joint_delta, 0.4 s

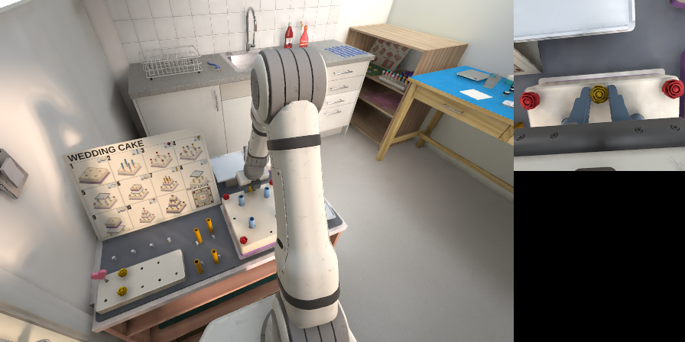R joints 9 29 122 15 15 -24, 556 -64 92, 27 2 -96, 3 -100 -1, 24. Torso joints 508. Base. Camera 0 120 744, 68 -26 -69, -36 -93 0

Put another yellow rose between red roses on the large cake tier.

R500501498502503499516
